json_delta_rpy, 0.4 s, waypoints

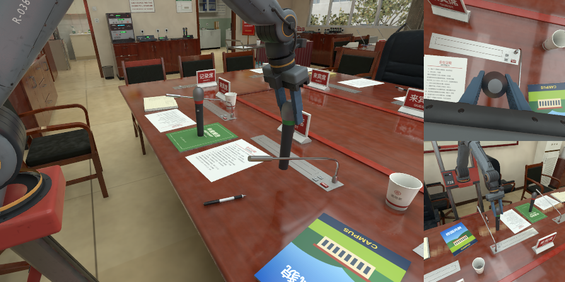R 754 73 237, 34 2 -94, 5 -100 -1, 47. Camera 236 -460 516, 37 81 -45, 90 -43 -3

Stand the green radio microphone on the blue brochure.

{"arm": {"position": {"x": -6.6, "y": -20.8, "z": 116.5}, "rotation": {"roll": 0.0, "pitch": 0.1, "yaw": -7.0}, "grip": 0.29}}
